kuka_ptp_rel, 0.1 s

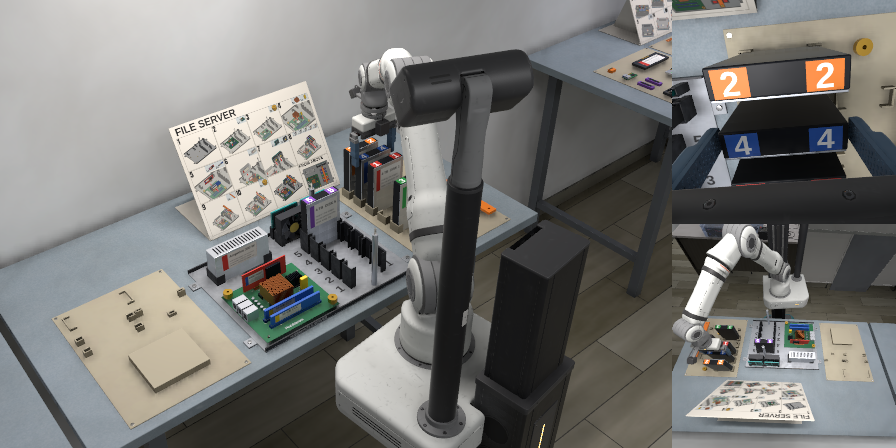R joints 36 39 80 0 61 -28, 565 -363 141, 0 0 -100, -13 -99 0, 110. Torso joints 508. Base. Camera -610 945 1208, 57 -57 -59, -71 -70 -1

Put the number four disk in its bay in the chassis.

PTP_REL {A1 -0.01, A2 0.13, A3 0.03, A4 -0.01, A5 -0.13, A6 0.01}
